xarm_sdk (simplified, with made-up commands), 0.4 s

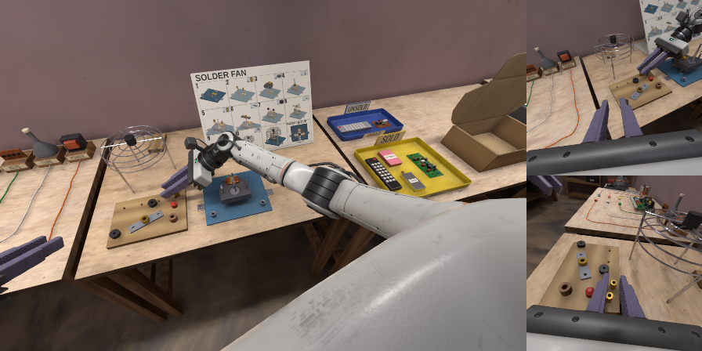R 646 13 40, 26 79 -55, 95 -31 0, 23. L 523 246 146, 69 -44 -57, -54 -84 0, 24. Base. Head -30 48. Camera 138 -39 565, 58 -34 -74, -50 -87 0
right.set_servo_cartesian([645.5, 13.4, 40.5, 179.8, -56.5, 72.4])
right.set_gripper_position(153)
left.set_servo_cartesian([522.8, 246.2, 146.0, 180.0, -54.9, -32.4])
left.set_gripper_position(159)
base.move(0.0, 0.0, 0.0)
head.move(-30.0, 47.9)

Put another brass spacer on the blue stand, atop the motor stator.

right.set_servo_cartesian([646.0, 14.4, 35.4, 180.0, -56.1, 72.7])
right.set_gripper_position(60)
left.set_servo_cartesian([522.5, 246.1, 146.3, 179.9, -54.9, -32.4])
base.move(0.1, 0.1, 0.0)
